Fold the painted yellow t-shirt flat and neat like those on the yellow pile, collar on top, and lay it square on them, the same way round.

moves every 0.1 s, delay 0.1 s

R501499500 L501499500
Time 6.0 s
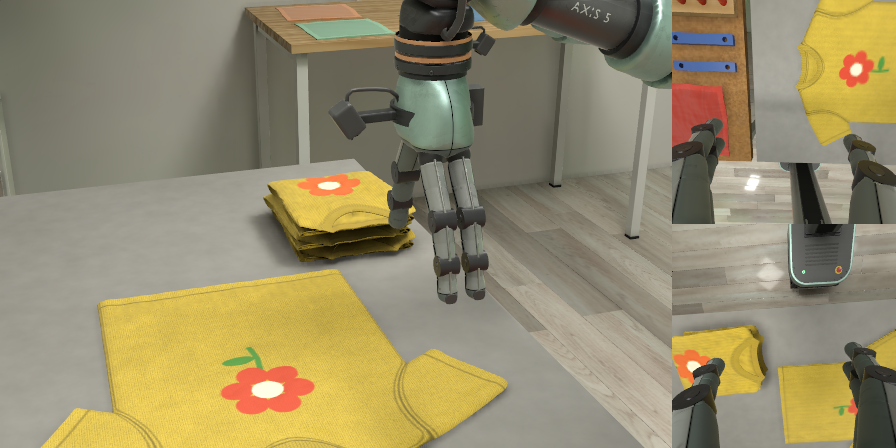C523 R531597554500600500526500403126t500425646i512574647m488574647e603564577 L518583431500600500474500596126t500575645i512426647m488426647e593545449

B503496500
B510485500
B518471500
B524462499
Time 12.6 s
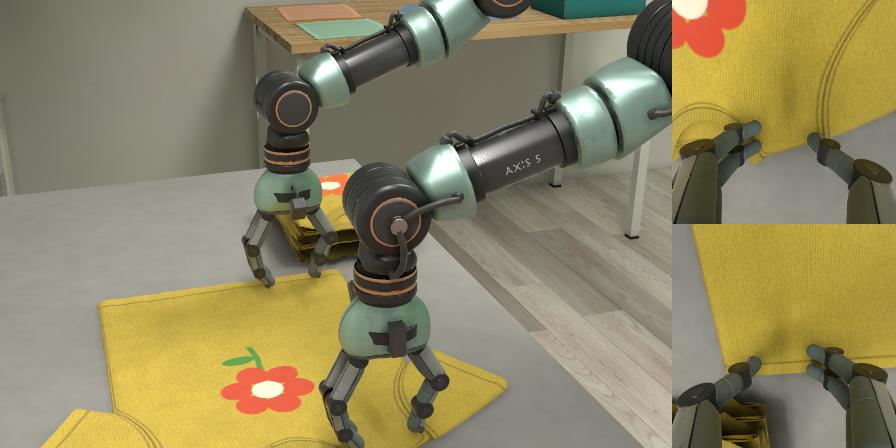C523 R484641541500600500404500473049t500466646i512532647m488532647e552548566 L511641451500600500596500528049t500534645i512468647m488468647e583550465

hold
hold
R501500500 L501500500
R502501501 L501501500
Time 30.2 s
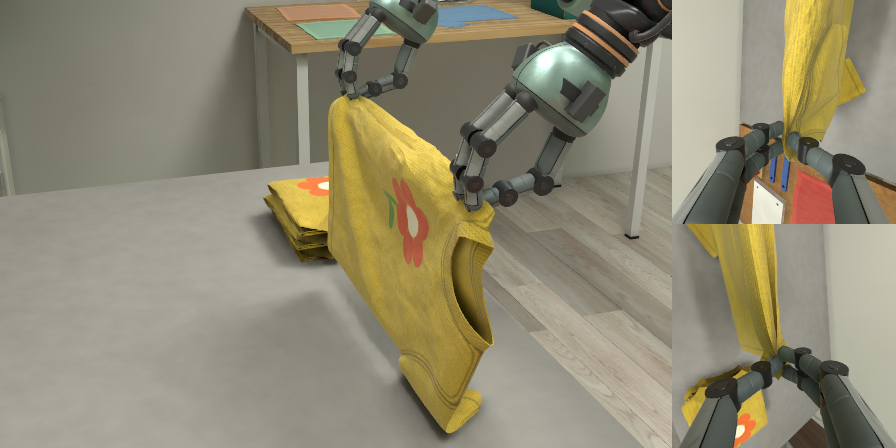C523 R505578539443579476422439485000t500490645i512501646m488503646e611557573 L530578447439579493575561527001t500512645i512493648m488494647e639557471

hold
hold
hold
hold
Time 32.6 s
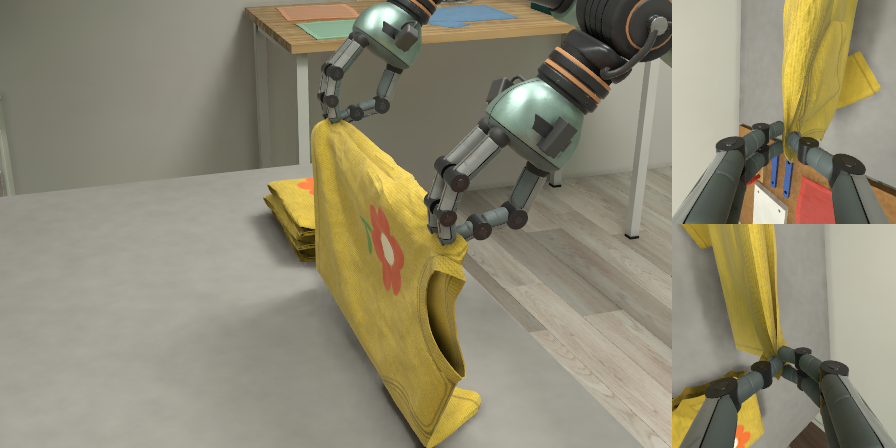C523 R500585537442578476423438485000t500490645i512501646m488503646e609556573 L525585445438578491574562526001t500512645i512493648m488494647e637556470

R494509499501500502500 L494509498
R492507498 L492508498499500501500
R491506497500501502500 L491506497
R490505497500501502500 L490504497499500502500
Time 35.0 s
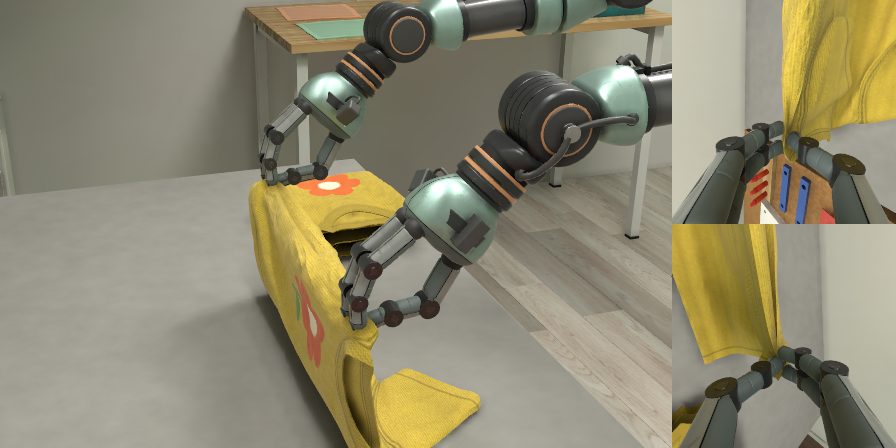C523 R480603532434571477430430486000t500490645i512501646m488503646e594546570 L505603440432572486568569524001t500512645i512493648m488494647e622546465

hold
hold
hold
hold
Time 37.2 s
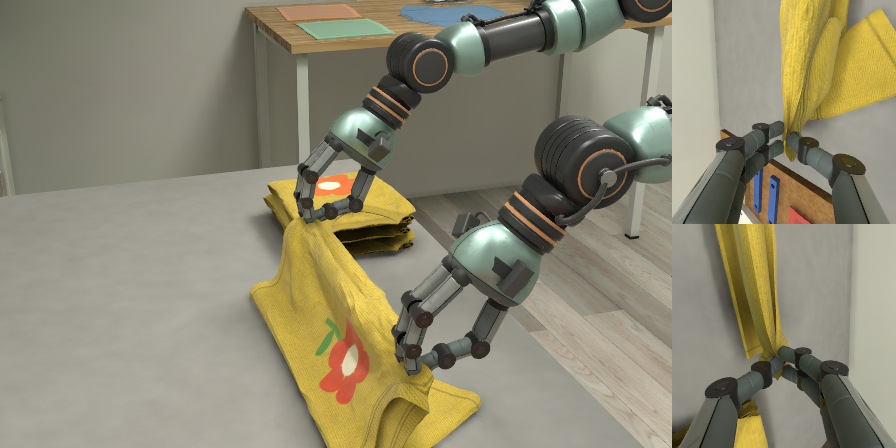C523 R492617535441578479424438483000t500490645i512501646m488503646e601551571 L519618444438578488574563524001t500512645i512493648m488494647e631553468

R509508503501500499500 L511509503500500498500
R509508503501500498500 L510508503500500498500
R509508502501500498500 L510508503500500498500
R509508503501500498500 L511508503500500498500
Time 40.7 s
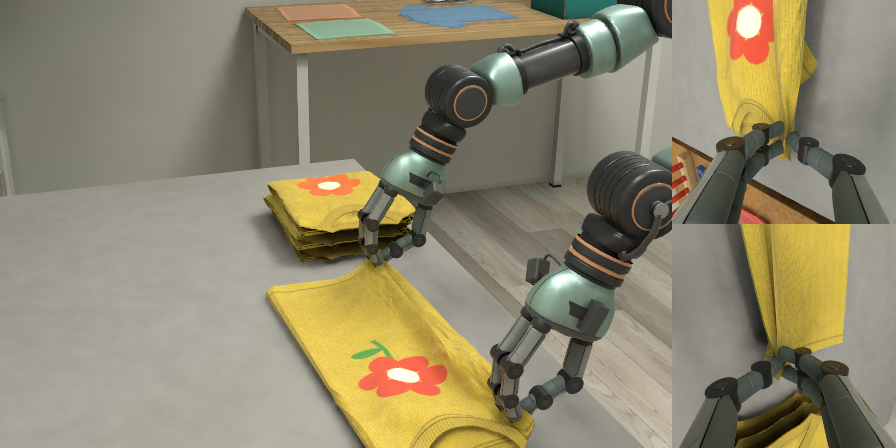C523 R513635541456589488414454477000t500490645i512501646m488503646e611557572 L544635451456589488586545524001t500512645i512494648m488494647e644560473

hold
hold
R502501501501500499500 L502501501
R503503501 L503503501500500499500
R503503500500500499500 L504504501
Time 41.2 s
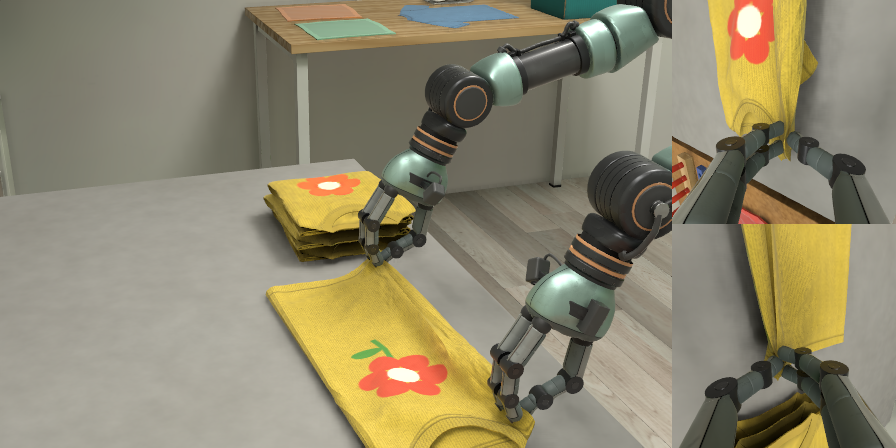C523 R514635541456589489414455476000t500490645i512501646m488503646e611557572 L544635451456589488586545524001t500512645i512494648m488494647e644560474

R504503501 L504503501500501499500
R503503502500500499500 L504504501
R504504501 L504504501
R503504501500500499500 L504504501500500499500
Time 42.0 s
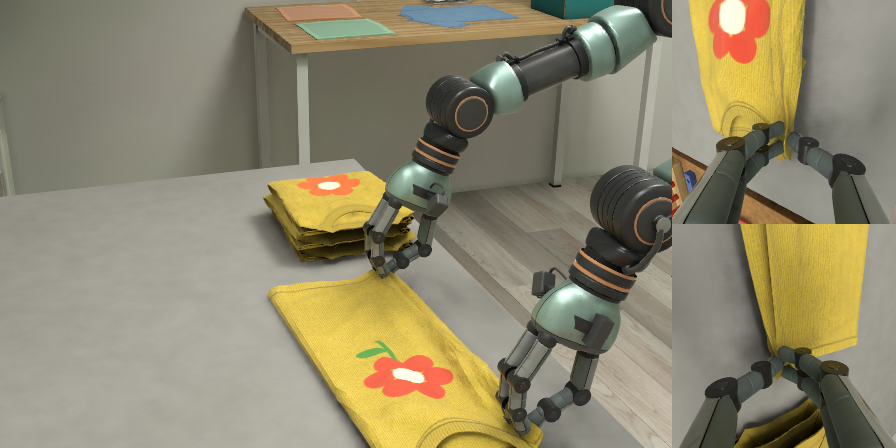C523 R516640542459591489413458476000t500490645i512501646m488503646e610556572 L546640452459590489587543523001t500512645i512494648m488494647e644560473

R502500501
hold
hold
hold
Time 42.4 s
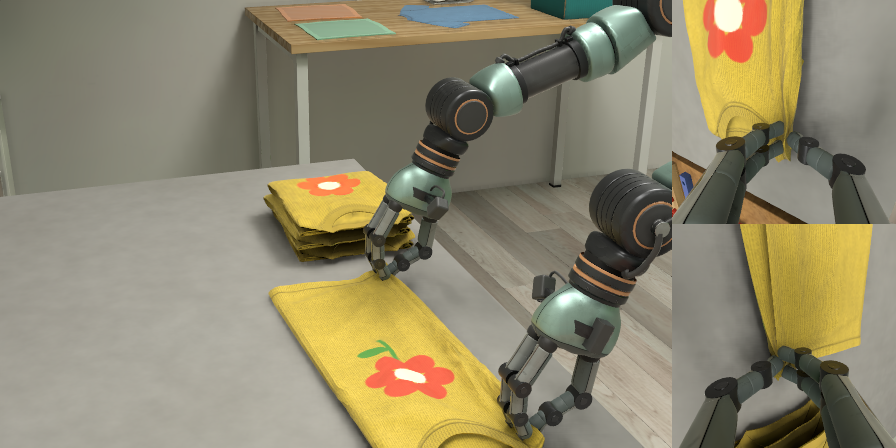C523 R516640542459591489412458476000t500490645i512501646m488503646e609556572 L547640451460591489588542524001t500512645i512494648m488494647e644559473

Rt500520489i500486492m500486492 Lt500479489i500519490m500516491
Rt500504497i500503498m500502498 Lt500494496i500502496m500500497
Rt500489500i500518500m500516500 Lt500508500i500487498m500486499
Rt500485501i500520501m500518501 Lt500512501i500484499m500484500
Rt500484502i500518501m500517501 Lt500514501i500484500m500484500
Rt500493501i500508501m500508501 Lt500507501i500492501m500492501
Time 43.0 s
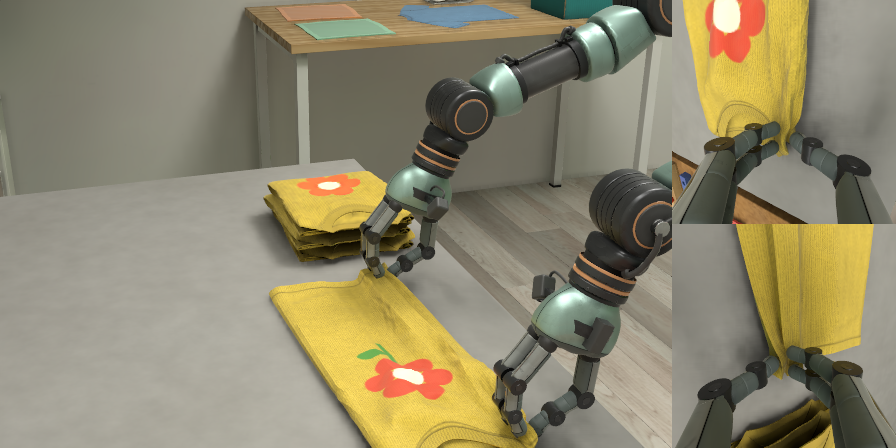C523 R516640542459591489412458476015t500483645i512515646m488515646e609556572 L547640451460591489588542524016t500518645i512485646m488484646e644559473

Rt500499500m500502500 Lt500501500i500498500m500498500
Rt500501500
Li500501500m500501500
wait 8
R506497501 L505497501
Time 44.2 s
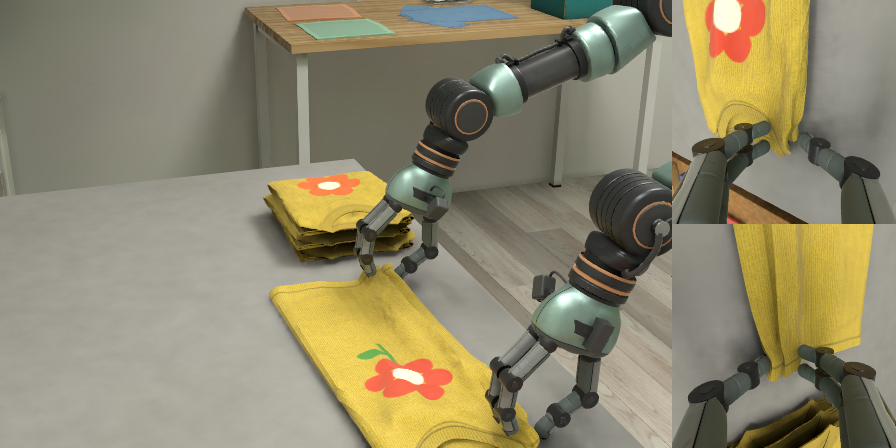C523 R516640542459591489412458476029t500476645i512523647m488523647e609556572 L547640451460591489588542523029t500523645i512478646m488477646e644559473

R510496502 L510496503500500501500
R513495503 L513495504
R512494504499499500500 L513494504
R509489503500499499500 L509489503500499499500
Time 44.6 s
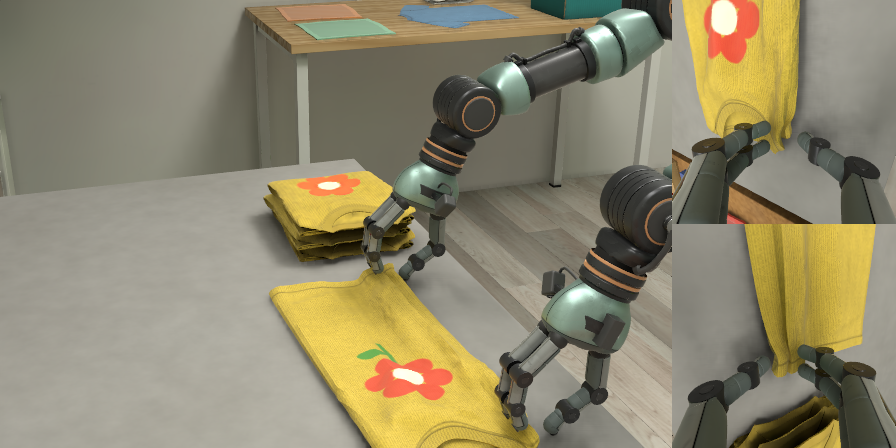C523 R519639542459591489412458476029t500476645i512523647m488523647e614558573 L550639452459591489587542524029t500523645i512478646m488477646e648561475

R505483502501500497500 L505484502501499497500
R504481501501500497500 L503481501501500497500
R503480501501500496500 L503480500501500497500
R501476500502500495500 L501476500501500495500
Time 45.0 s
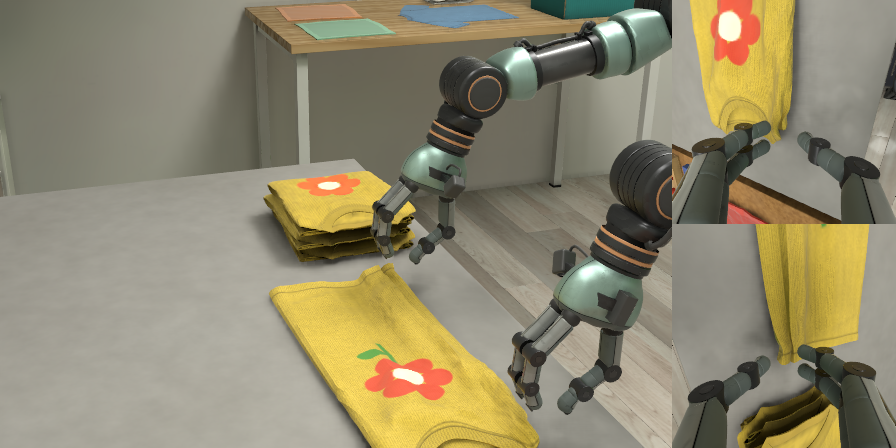C523 R522633543462592489411461475029t500476645i512523647m488523647e618560573 L552633453462592490588540525028t500523645i512478646m488477646e651562476

R498472499502500494500 L498472499502500493500
R496471499502500493500 L496470499502500493500
R495470499502500492500 L496470498502500492500
R496471499502500492500 L497472499502500492500
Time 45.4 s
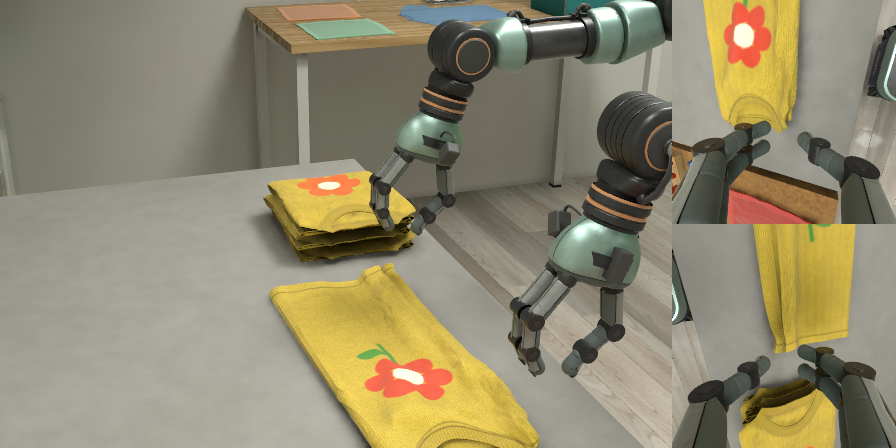C523 R521622543471595492408470474029t500476645i512523647m488523647e614558572 L552622453470595492592531525028t500523645i512478646m488477646e647561476

R497472499502500493500 L497472499502500493500
R499483500 L499482500
R501493500
hold
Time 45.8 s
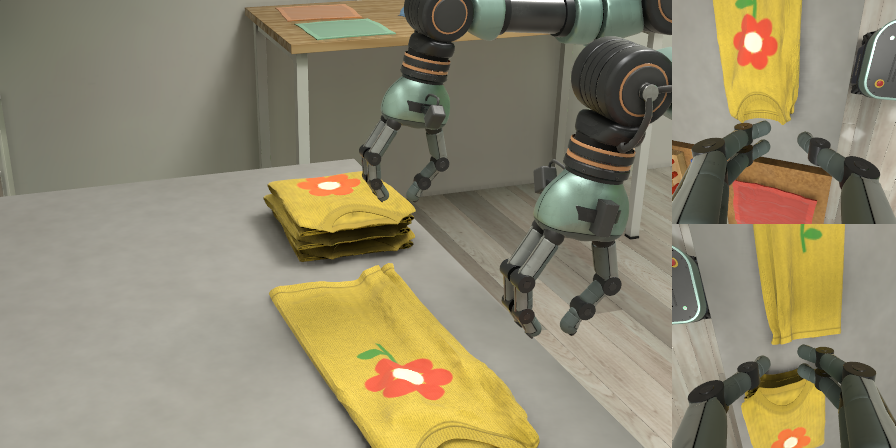C523 R520612543480598494406479474029t500476645i512523647m488523647e608555570 L550612452479598494594522526028t500523645i512478646m488477646e641558474

hold
R500495498500508499500t500496500i500504500m500504500 L497495503500508499500t500505500i500495500m500496500
R498490496499515498500t500494500i500505500m500505500 L494490505499515498500t500506500i500494500m500495500
R497488495498517498500t500495500m500505500 L493488505498517498500
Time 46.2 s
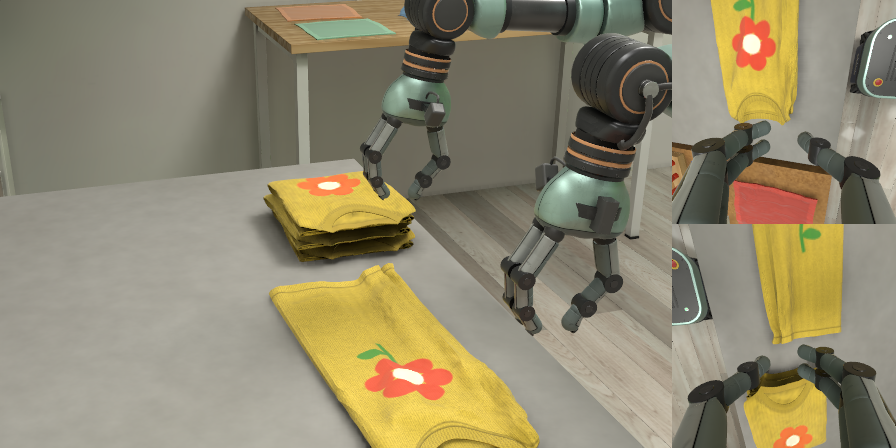C523 R520611542480598495405480478031t500476645i512523647m488523647e608555569 L550611453480598495595521521030t500524645i512477647m488477646e640558474

R499488495498518499500 L494488506498518499500t500502500
R499487495499518499500 L494487507499518499500
R499487495499517498500 L495487506499517499500m500499500
R499488495498517498500 L494488506498517499500
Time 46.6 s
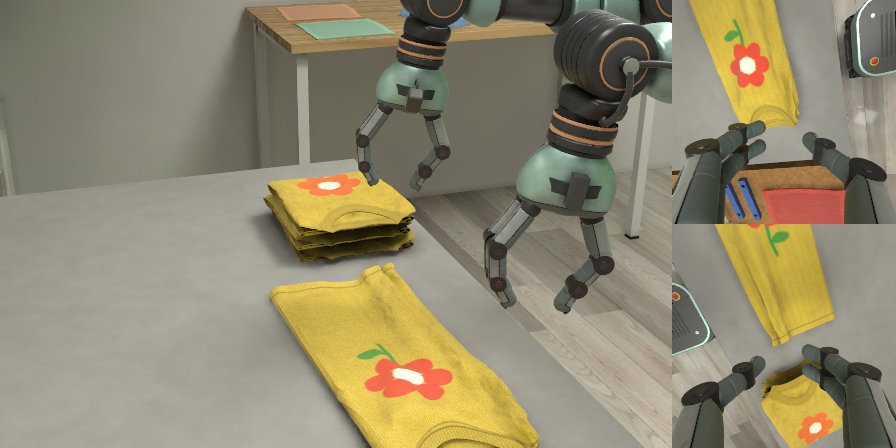C523 R518606540481598498402481506040t500471645i512528647m488528647e605553566 L547606456481598498598519494039t500529645i512472647m488473646e636556475

R498488495498518499500 L494488506498518498500
R498489495499518499500 L494488506499518498500
R498488495499517498500 L494488506499518499500
R499487495499517498500 L494488506498518499500
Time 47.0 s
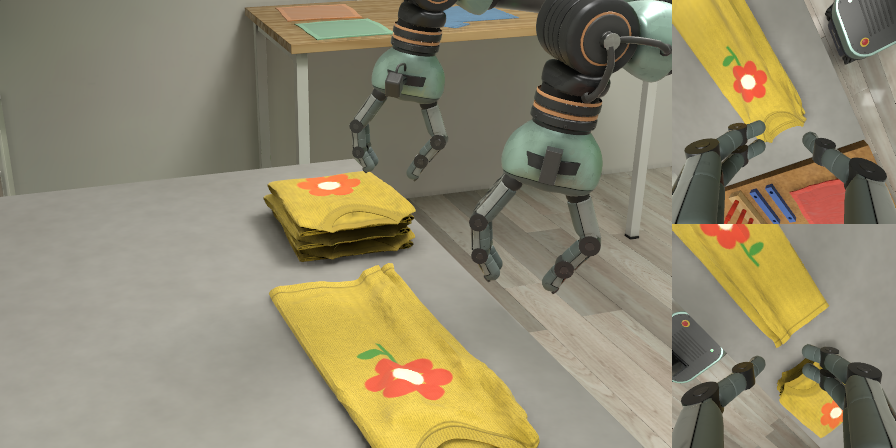C523 R517601538483599500407484532040t500471645i512528647m488528647e603550564 L544601458483599501593516468040t500529645i512472647m488472646e631553475

R499487495498517499500 L494488507498517498500
R499488495498518499500 L494487507499517498500
R498488495498518498500 L494487506499517499500
R498488495499517498500 L494488506498517499500
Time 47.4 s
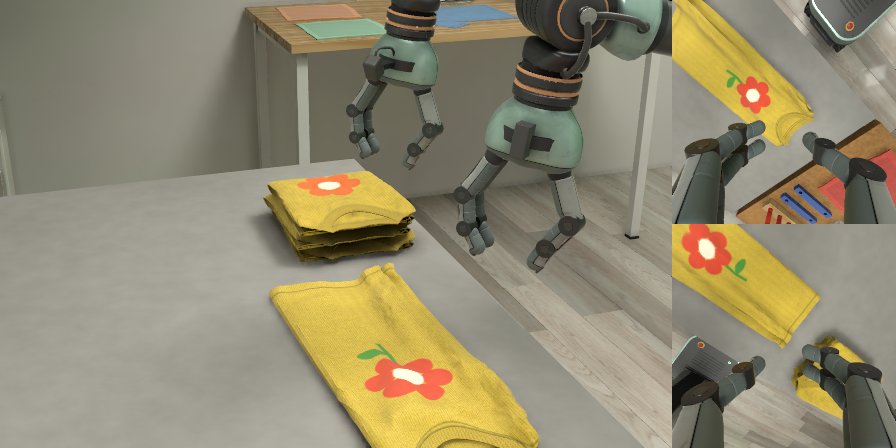C523 R516596536486599502418487556040t500471645i512528647m488528647e599547561 L541596461486599503582513444040t500529645i512472647m488472646e627550475

R498488495499517499500 L494489506498518498500
R499488495499518499500 L494488506499518498500
R499487496498518498500 L495488506499517499500
R498487496498518498500 L494487506498517499500
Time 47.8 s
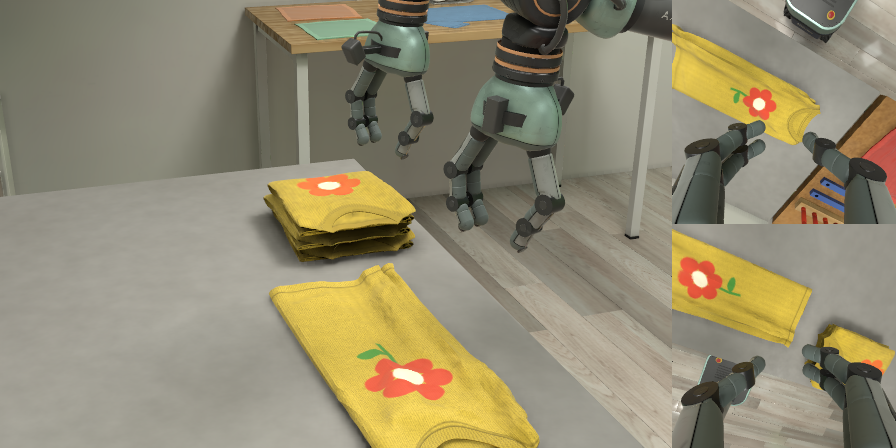C523 R515591533489599503436490576040t500471645i512528647m488528647e596543559 L538591464489599504564510424040t500529645i512472647m488472646e622546476

R498488496499517499500 L494487507498517499500
R499488495499517499500 L494488507499517499500
R499488495498517498500 L494488506499518498500
R499488495498518498500 L494488506498518498500
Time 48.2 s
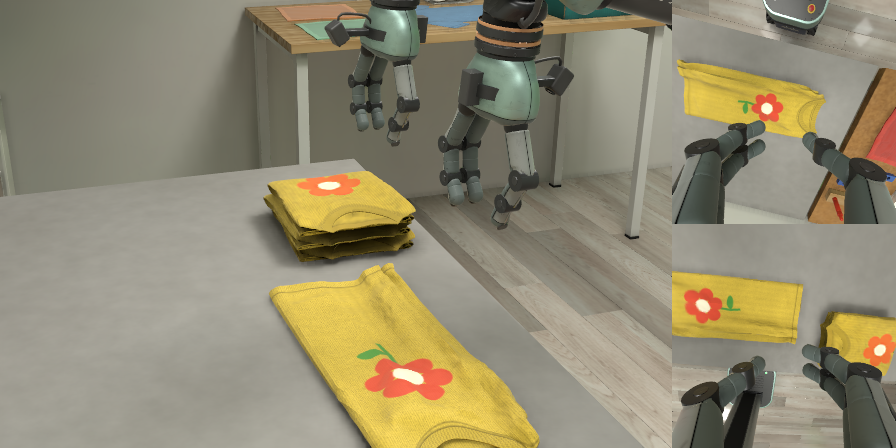C523 R514586531492600504458493591040t500471645i512528647m488528647e592540558 L535586466492600504542507409040t500529645i512472647m488472646e617543477

R498487496499518499500 L494488506498517499500
R499488496499517499500 L495488507499517499500
R499487495498517499500 L495487507499518498500
R499488495498517498500 L495488506498517498500
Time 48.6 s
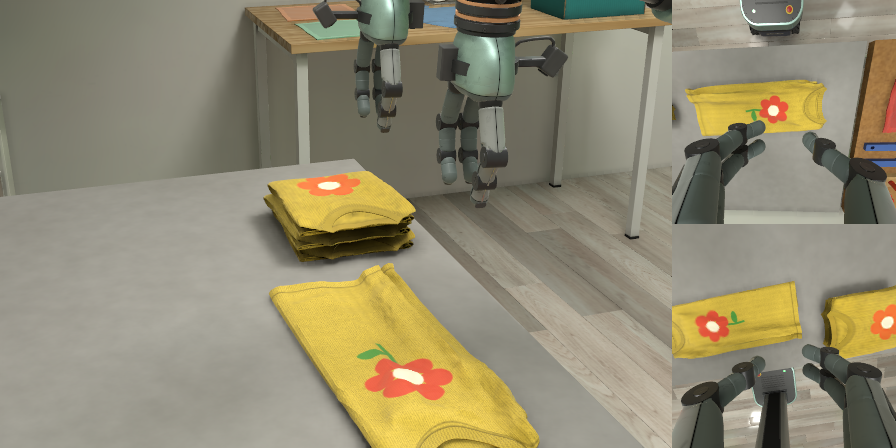C523 R513581529495600503484496599040t500471645i512528647m488528647e589536557 L532581469495600503516504401040t500529645i512472647m488472646e613538478

R498488495498518498500 L494488506498517499500
R499488496499518499500 L494488506499517499500
R499488496499517499500 L494487506499517499500
R499487495498517499500 L495487507498518499500
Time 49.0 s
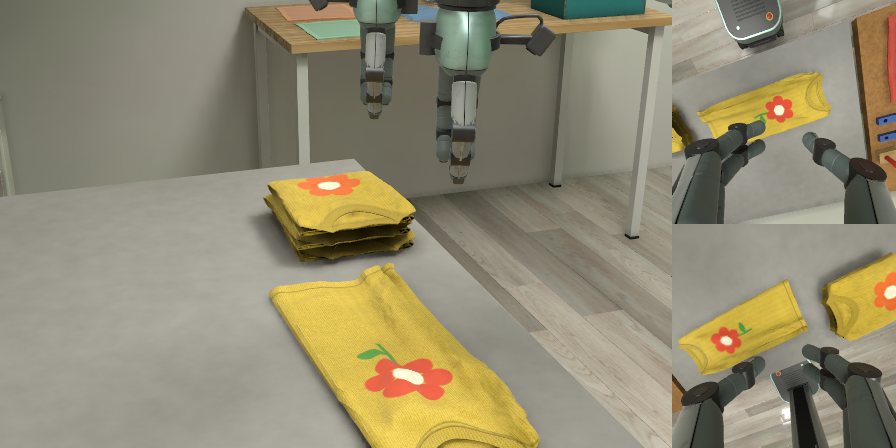C523 R511577527498600501511499599040t500471645i512528647m488528647e586531556 L529577472499600502490501401040t500529645i512472647m488472646e608532478

R499489496498516498500 L496489506498516499500
R500492498499510499500 L497492504499510499500
hold
hold
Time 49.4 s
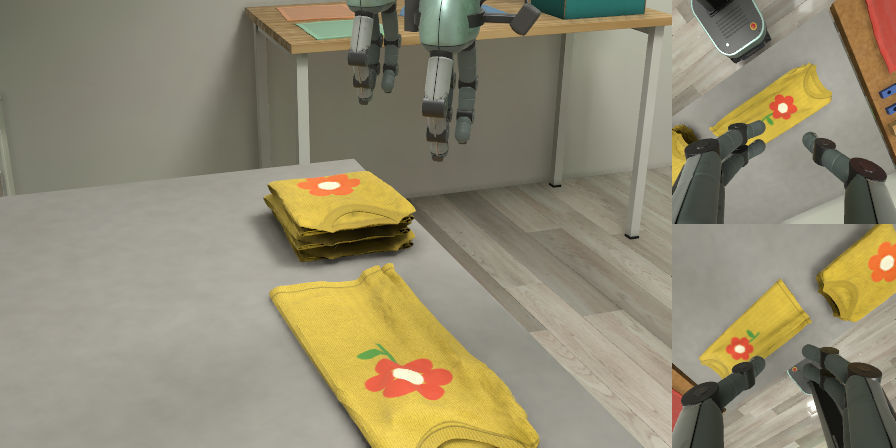C523 R510572525500600499532500595040t500471645i512528647m488528647e583528556 L526572474500600499468500405040t500529645i512472647m488472646e605527479

R502499500500500500500
hold
hold
L502499501
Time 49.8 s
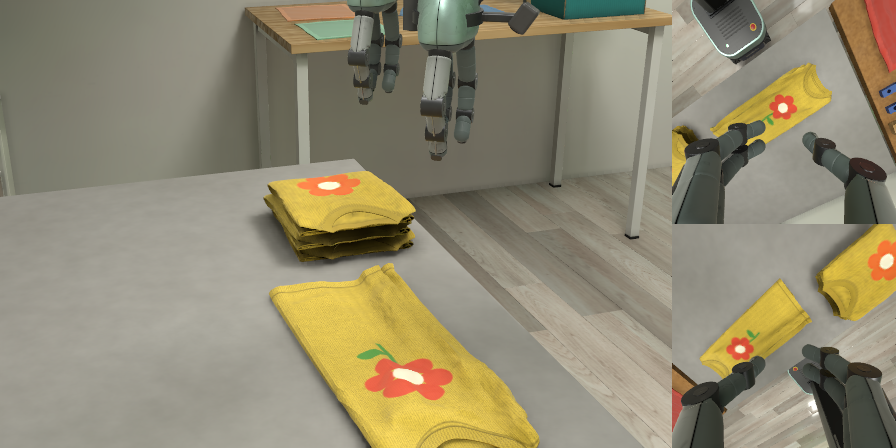C523 R511572525500600499533500595040t500471645i512528647m488528647e583528555 L526572474501600500468500405040t500529645i512472647m488472646e605527479

B500498503
B502490512
B504479524
L500499502500501500500 B506468537
B508458548
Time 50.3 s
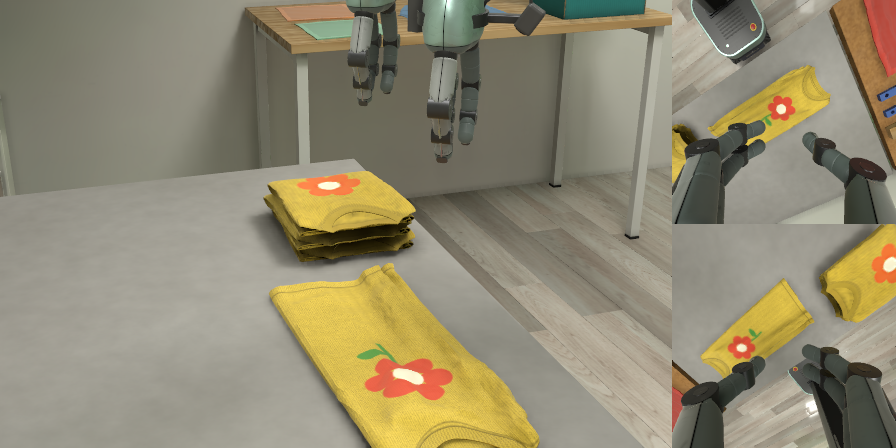C523 R510572522500600500529500596040t500471645i512528647m488528647e581528556 L527572472500600500471500404040t500529645i512472647m488472646e605527481

B510451557
B511445565
B513440572
B513439573
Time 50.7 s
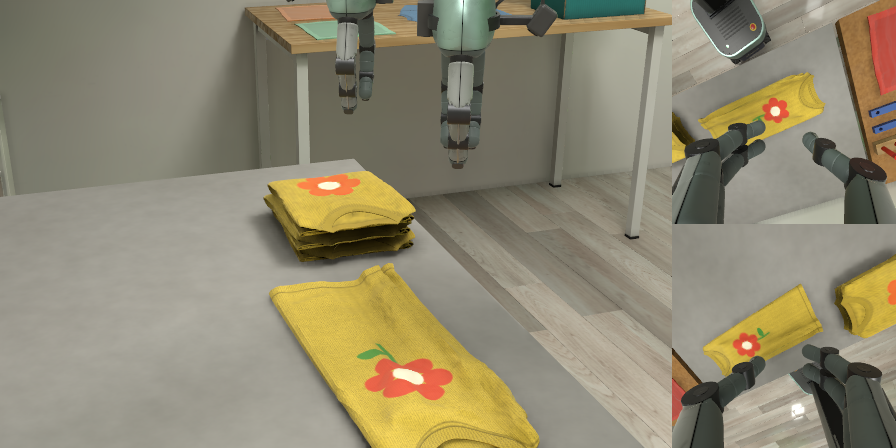C523 R504572513500600500512500599040t500471645i512528647m488528647e568528559 L530572467500600500487500401040t500529645i512472647m488472646e605527488

B514437575
B514438573
B513442568
B512446564
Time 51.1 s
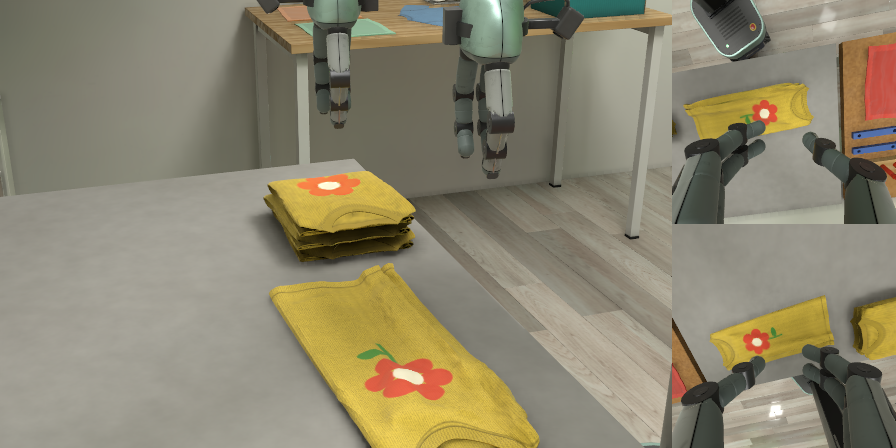C523 R499572500501600500490500599040t500471645i512528647m488528647e552528558 L534572461501600500510500400040t500529645i512472647m488472646e604527498

B510453556
B508462545
B505472535
L505499500 B503482523
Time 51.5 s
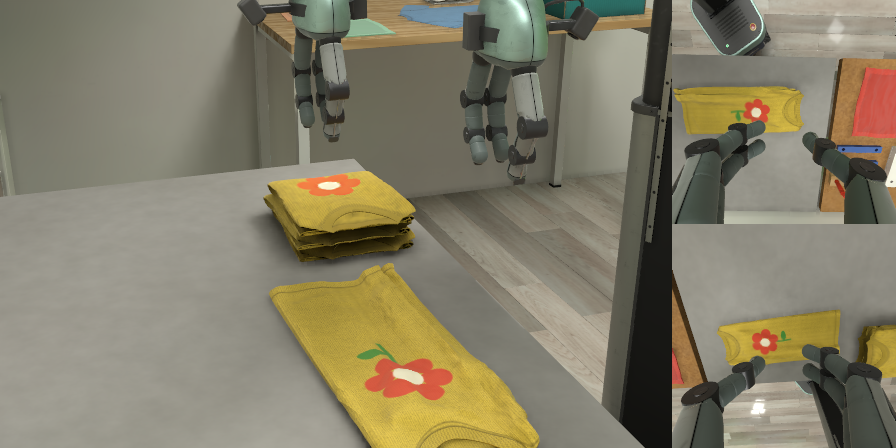C523 R496573489501600500473501596040t500471645i512528647m488528647e539528556 L538572457501600500527500404040t500529645i512472647m488472646e601527505

B501492510
hold
hold
hold
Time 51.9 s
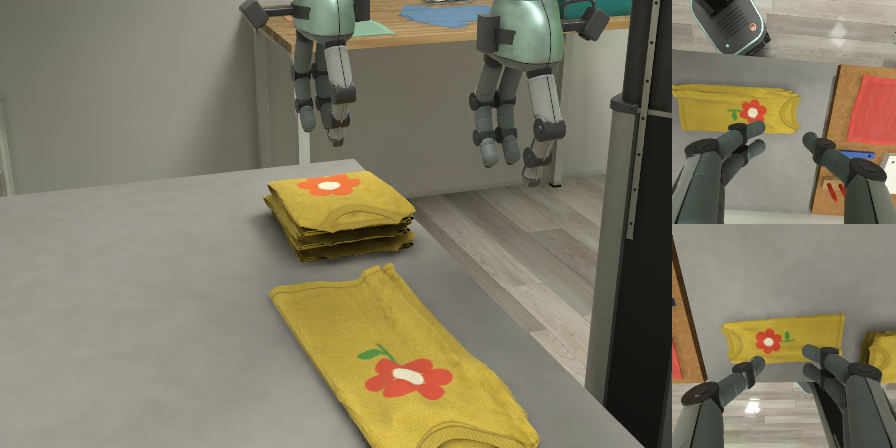C523 R497572486501600500469500595040t500471645i512528647m488528647e537528554 L540572455501600500531500405040t500529645i512472647m488472646e600527507

hold
hold
hold
hold
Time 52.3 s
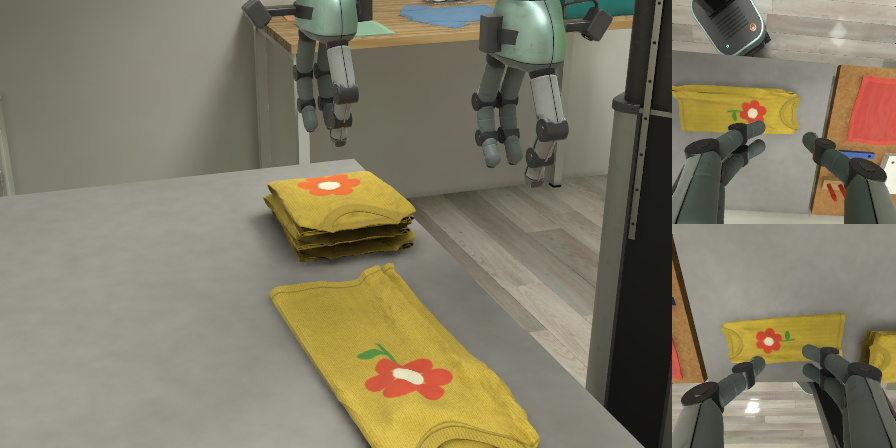C523 R498573486501600500469500595040t500471645i512528647m488528647e537528554 L541572455501600500531500405040t500529645i512472647m488472646e600527507

hold
hold
hold
R501501501 L501501501
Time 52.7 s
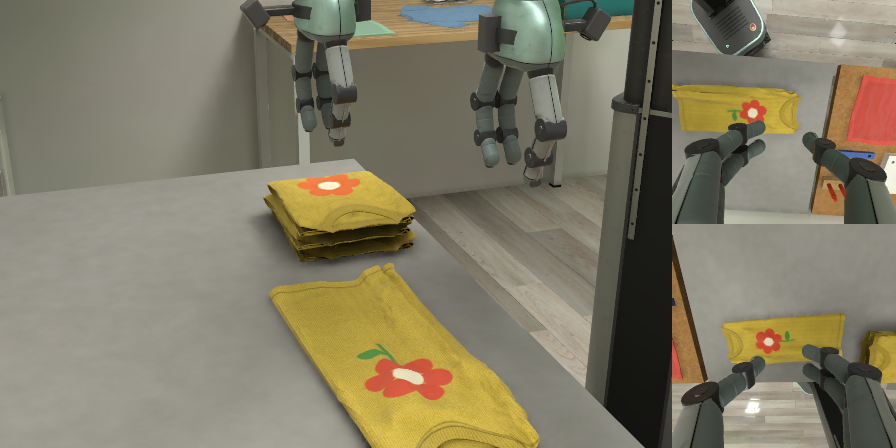C523 R497572486501600500469500595040t500471645i512528647m488528647e537528555 L541572455501600500531500405040t500529645i512472647m488472646e600527507

R501506501e498504499 L501506501e500504497
R501511502e498510499 L501511501e499510497
R501515502e498515499 L501515501e499515498
R501519501e498517499 L501519501e500517498
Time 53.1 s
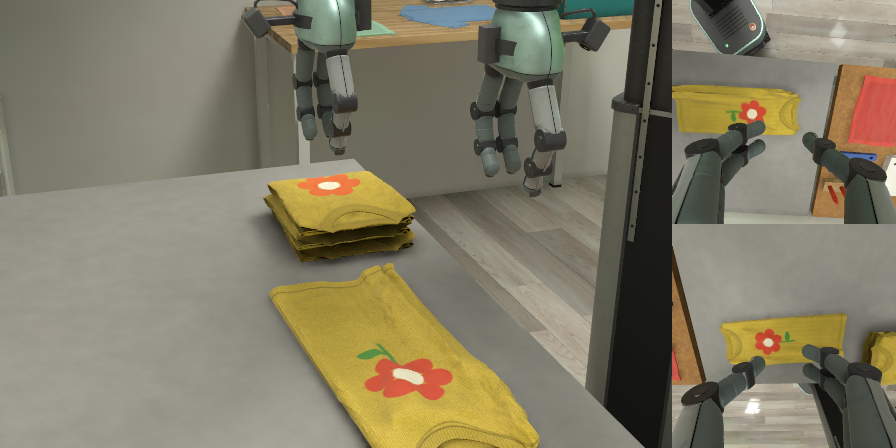C523 R498576486501600500469500595040t500471645i512528647m488528647e537531555 L541576455501600500531500405040t500529645i512472647m488472646e600530507

R501524501e498518499 L501524501e500519498
R501525501e498519499 L501525501e500519498
R501521501e498518499 L501521501e500519498
R501519501e498518499 L502518501e500518498
